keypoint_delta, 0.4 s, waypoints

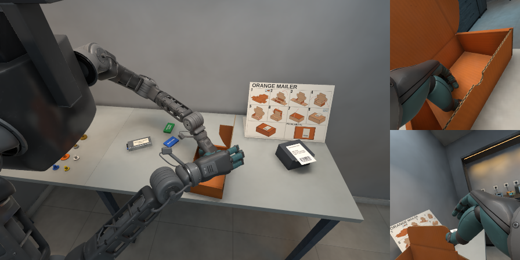R 91 454 417, 46 44 77, 85 -48 -23, 42, tips 15 18 124, 21 75 125, 4 75 125, -13 75 122. L 41 739 594, -3 100 -6, -74 1 67, 29, tips 16 -25 125, 21 -69 125, 4 -69 126, -12 -69 122. Base. Camera 1607, -2 66 75, 100 2 0

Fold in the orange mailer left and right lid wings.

R513529545507495498490505504t500506500i500496500m500496500r500494500 L496510502495500504501501498t498503500i500500500m500498502r500500500 B500500500
